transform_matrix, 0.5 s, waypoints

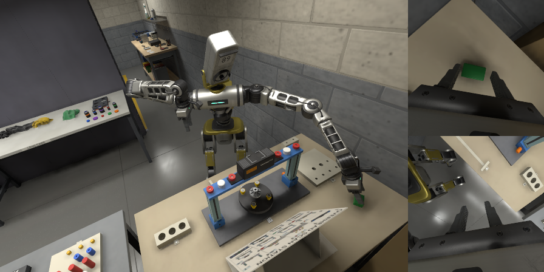R 311 -141 1146, 0 0 -100, 100 -7 0, 39. L 501 648 815, 24 44 -87, 88 -47 0, 69. Base. Camera 1075 96 1685, -77 -17 -61, -9 98 -16
right matrix: 0.069 0.998 -0.001 0.311 0.998 -0.069 -0.003 -0.141 -0.003 -0.001 -1.000 1.146; gripper: 0.039
left matrix: 0.410 0.881 0.236 0.501 0.765 -0.473 0.436 0.648 0.496 0.002 -0.868 0.815; gripper: 0.069
base: 0.000 0.000 0.000

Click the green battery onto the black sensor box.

left matrix: 0.420 0.874 0.243 0.501 0.757 -0.485 0.438 0.652 0.501 0.000 -0.866 0.781
